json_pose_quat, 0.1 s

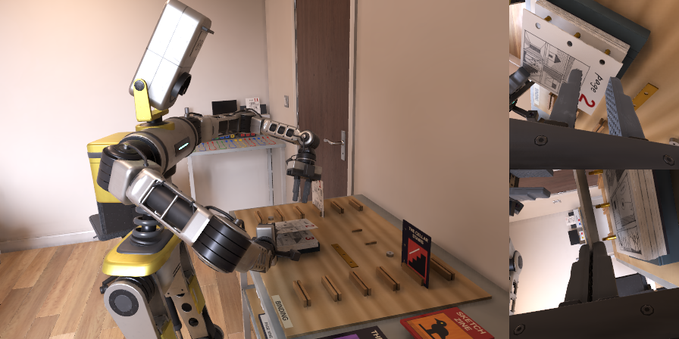R 337 88 102, 9 99 -14, 5 -14 -99, 1. L 414 250 155, -15 -45 -88, 85 39 -35, 26. Base. Camera 458 -946 604, -16 95 -27, 99 15 -5
{"right": {"position": [0.337, 0.088, 0.102], "rotation": [0.654, -0.755, 0.009, -0.050], "gripper": 0.001}, "left": {"position": [0.414, 0.250, 0.155], "rotation": [0.053, 0.497, 0.832, -0.240], "gripper": 0.026}, "base": [0.000, 0.000, 0.000]}

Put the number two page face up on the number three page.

{"right": {"position": [0.338, 0.087, 0.103], "rotation": [0.655, -0.754, 0.009, -0.051], "gripper": 0.000}, "left": {"position": [0.403, 0.253, 0.148], "rotation": [0.048, 0.537, 0.822, -0.182]}}
